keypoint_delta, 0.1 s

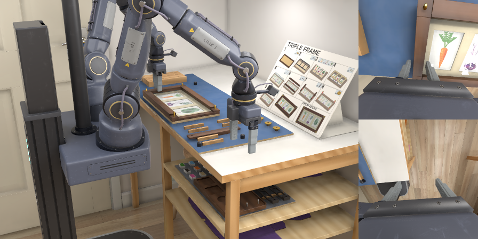R 168 530 1160, 0 100 0, 38 0 -92, 92. L -113 601 1937, 0 100 0, 39 0 -92, 39. Camera 653, -1 37 93, 100 3 0

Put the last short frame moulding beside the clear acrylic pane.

R497498532516499463485499537 L491464506500501500500501500
